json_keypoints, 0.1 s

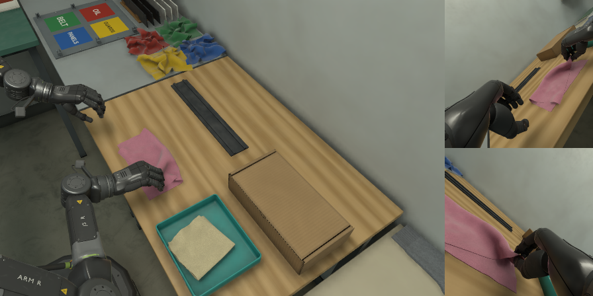R 445 -69 36, 55 -9 -83, 83 0 55, 0, tips 16 47 121, 21 57 125, 4 55 124, -13 52 122, -28 54 110. L 383 219 97, 41 -22 -88, -78 42 -47, 30, tips 15 -25 125, 21 -69 126, 4 -70 125, -13 -70 122, -28 -72 109. Base. Camera 298 -649 841, 36 55 -76, 84 -54 0
{"right": {"points": [379.0, -57.6, 135.0, 437.0, -68.5, 30.0, 453.7, -68.5, 41.1], "thumb": [15.8, 46.7, 121.1], "index": [21.5, 56.6, 125.3], "middle": [3.9, 54.9, 123.8], "ring": [-12.9, 51.7, 121.8], "little": [-27.6, 53.6, 109.5]}, "left": {"points": [333.6, 245.5, 203.1, 364.0, 229.3, 85.5, 402.7, 208.7, 108.9], "thumb": [15.0, -24.7, 124.7], "index": [21.2, -69.2, 125.5], "middle": [4.2, -69.7, 125.3], "ring": [-12.7, -69.7, 121.9], "little": [-27.6, -71.9, 109.1]}, "base": [0.0, 0.0, 0.000]}

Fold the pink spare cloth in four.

{"right": {"points": [369.6, -57.4, 130.0, 430.4, -67.0, 26.6, 446.8, -66.9, 38.1], "thumb": [17.2, 58.3, 115.9], "index": [20.3, 44.7, 120.4], "middle": [4.4, 51.6, 122.5], "little": [-27.7, 53.6, 109.5]}, "left": {"points": [333.5, 245.7, 203.1, 363.9, 229.5, 85.5, 402.7, 208.8, 108.9], "thumb": [15.2, -24.9, 124.7], "middle": [4.2, -69.7, 125.2], "ring": [-12.7, -69.3, 121.9], "little": [-27.7, -71.6, 109.1]}}
